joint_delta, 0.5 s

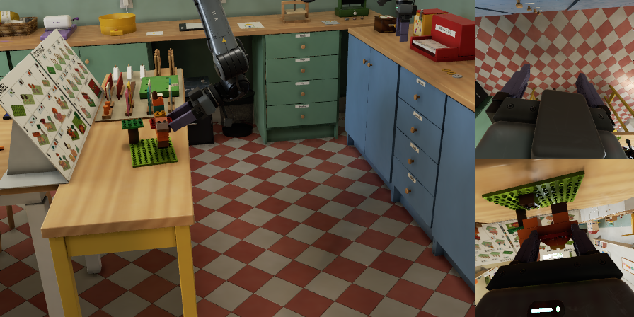R joints -53 31 18 72 -62 -78 -151, -239 -580 860, -84 -29 -46, 33 -94 -1, 63. L joints 12 -2 -10 88 3 -100 7, 495 171 946, 0 0 -100, 0 -100 0, 94. Torso joints 607. Base. Camera 155 -2036 1389, -13 91 -40, 99 13 -4

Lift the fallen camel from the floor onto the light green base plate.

R507524456486504531535487 L499500500501500500500500 B500500500
